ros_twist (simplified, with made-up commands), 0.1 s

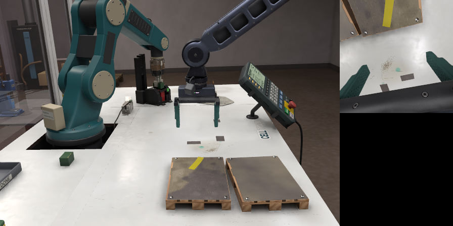R 679 571 125, 0 1 -100, 70 71 1, 110. Camera -25 1267 482, 73 -61 -31, -65 -76 -5

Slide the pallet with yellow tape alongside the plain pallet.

twist: {linear: {x: 0.021, y: -0.017, z: 0.073}, angular: {x: 0.00, y: 0.00, z: 0.00}}
gripper: {position: 0.110}
